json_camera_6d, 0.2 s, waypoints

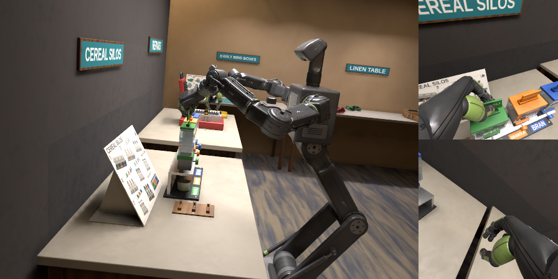R 22 -178 2185, -9 97 22, -99 -11 5, 22, tips 15 28 124, 24 65 125, 6 66 125, -10 40 66, -22 39 60. L -86 -115 1589, -6 71 71, 100 9 0, 0, tips 15 -38 124, 23 -51 126, 6 -54 125, -10 -43 56, -22 -42 51. Base. Camera 605, 10 -97 -22
{"right": {"position": [0.022, -0.178, 2.185], "rotation": [-0.077, 0.218, -0.973, -0.993, -0.108, 0.054], "gripper": 0.022, "thumb": [0.015, 0.028, 0.124], "index": [0.024, 0.065, 0.125], "middle": [0.006, 0.066, 0.125], "ring": [-0.010, 0.040, 0.066], "little": [-0.022, 0.039, 0.060]}, "left": {"position": [-0.086, -0.115, 1.589], "rotation": [0.062, -0.703, 0.708, 0.996, 0.087, -0.002], "gripper": 0.000, "thumb": [0.015, -0.038, 0.124], "index": [0.023, -0.051, 0.126], "middle": [0.006, -0.054, 0.125], "ring": [-0.010, -0.043, 0.056], "little": [-0.022, -0.042, 0.051]}, "base": [0.000, 0.000, 0.000]}

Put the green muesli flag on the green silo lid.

{"right": {"position": [0.022, -0.178, 2.184], "rotation": [-0.077, 0.218, -0.973, -0.993, -0.107, 0.055], "gripper": 0.022, "thumb": [0.015, 0.028, 0.124], "index": [0.024, 0.066, 0.126], "middle": [0.006, 0.066, 0.125], "ring": [-0.010, 0.040, 0.066], "little": [-0.022, 0.039, 0.060]}, "left": {"position": [-0.087, -0.107, 1.596], "rotation": [0.066, -0.762, 0.644, 0.996, 0.092, 0.008], "gripper": 0.000, "thumb": [0.018, -0.054, 0.118], "index": [0.023, -0.048, 0.125], "middle": [0.006, -0.048, 0.122], "ring": [-0.010, -0.042, 0.056], "little": [-0.022, -0.042, 0.050]}, "base": [0.000, 0.000, 0.000]}
